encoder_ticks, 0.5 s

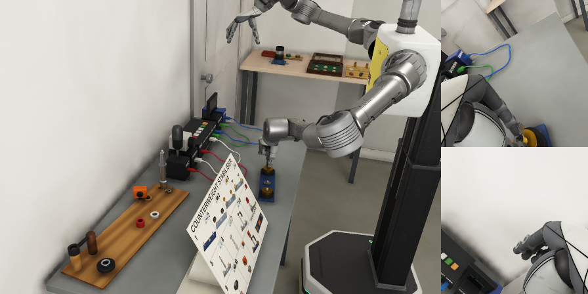R joints 80 59 -43 97 -112 93 -131, 649 -183 1264, 0 0 -100, 100 0 0, 104, tips 9 -10 133, 25 112 135, 7 113 135, -11 113 131. L joints 51 65 -82 124 62 -34 -2, 492 161 878, 0 0 -100, -24 97 0, 4, tips 16 -36 134, 17 -62 136, 7 -49 68, -11 -47 60. Torso joints 803. Base. Camera 497 1581 1703, 12 -87 -48, -99 -15 3
2956,2723,1555,3154,771,3111,558,104,9,-10,133,25,112,135,7,113,135,-11,113,131,2627,2788,1116,3464,2754,1666,2023,4,16,-36,134,17,-62,136,7,-49,68,-11,-47,60,803,0,0,2048

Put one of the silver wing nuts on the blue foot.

2955,2723,1555,3152,771,3110,556,104,9,-10,133,25,112,135,7,113,135,-11,113,131,2695,2778,1064,3433,2920,1684,1832,0,19,-48,130,19,-51,131,7,-48,68,-11,-46,61,803,0,0,2048
